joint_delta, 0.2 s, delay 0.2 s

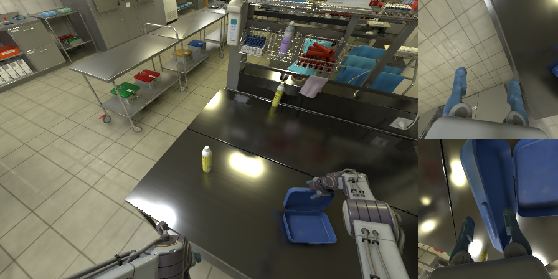R joints 85 43 -28 39 -39 -25 -82, 393 -593 176, 24 -9 -97, -90 35 -25, 52. L joints 129 -1 55 112 44 -25 20, 311 23 334, 0 0 -100, 0 -100 0, 72. Torso joints 681. Base. Camera 234 -27 912, 62 -23 -75, -35 -94 0

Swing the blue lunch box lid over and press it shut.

R549460422659489621464500 L500500500501500501500500 B500500500
